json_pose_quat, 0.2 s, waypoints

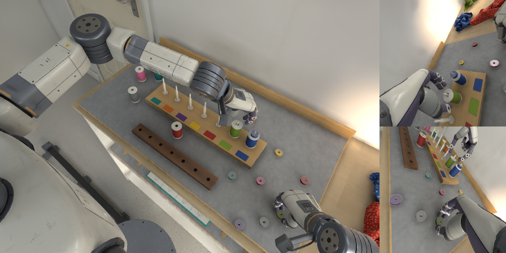R 436 -363 26, 0 0 -100, 71 71 0, 18, tips 15 29 124, 24 63 126, 7 62 126, -10 40 65, -21 39 59. L 571 -117 112, 6 5 -100, -77 64 -2, 44, tips 15 -17 125, 24 -76 126, 6 -76 125, -10 -41 62, -22 -40 56. Camera 167 -262 672, 43 37 -82, 63 -78 -2
{"right": {"position": [0.436, -0.363, 0.026], "rotation": [0.001, -0.383, -0.924, 0.001], "gripper": 0.018, "thumb": [0.015, 0.029, 0.124], "index": [0.024, 0.063, 0.126], "middle": [0.007, 0.062, 0.126], "ring": [-0.010, 0.040, 0.065], "little": [-0.021, 0.039, 0.059]}, "left": {"position": [0.571, -0.117, 0.112], "rotation": [0.041, -0.423, 0.905, 0.011], "gripper": 0.044, "thumb": [0.015, -0.017, 0.125], "index": [0.024, -0.076, 0.126], "middle": [0.006, -0.076, 0.125], "ring": [-0.010, -0.041, 0.062], "little": [-0.022, -0.040, 0.056]}}

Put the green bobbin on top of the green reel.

{"right": {"position": [0.443, -0.353, 0.051], "rotation": [0.000, -0.383, -0.924, 0.001], "gripper": 0.002, "thumb": [0.016, 0.041, 0.121], "index": [0.023, 0.056, 0.124], "middle": [0.006, 0.057, 0.123], "ring": [-0.010, 0.040, 0.063], "little": [-0.021, 0.039, 0.057]}, "left": {"position": [0.560, -0.100, 0.135], "rotation": [0.035, -0.419, 0.907, 0.010], "thumb": [0.015, -0.018, 0.125], "index": [0.024, -0.077, 0.126], "ring": [-0.010, -0.042, 0.063], "little": [-0.022, -0.040, 0.058]}}
